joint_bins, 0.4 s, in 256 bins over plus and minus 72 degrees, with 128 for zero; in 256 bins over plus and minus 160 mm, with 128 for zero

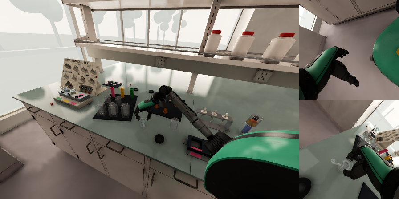R joints 29 42 -8 97 73 -84 -38, 510 -270 919, 0 5 -100, 58 81 4, 35, tips 14 22 124, 24 72 126, 6 71 125, -11 43 56, -22 42 51. L joints -24 9 0 59 3 0 -4, 131 312 419, -13 16 -98, -99 7 14, 96, tips 15 12 123, 21 -106 124, 4 -106 125, -13 -107 122, -28 -104 102. Torso joints 269. Base. Head -32 28. Camera 121 -48 1344, 70 -47 -54, -53 -85 5

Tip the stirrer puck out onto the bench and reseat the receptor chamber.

129 128 128 128 128 127 129 53 129 129 127 128 128 128 128 128 128 128 128 128 128 128 128 128 128 128 128 128 128 128 255 128 128 128 128 128 128 128 128 128 128 128 128 128 128 128 128 128 128 128 128 128
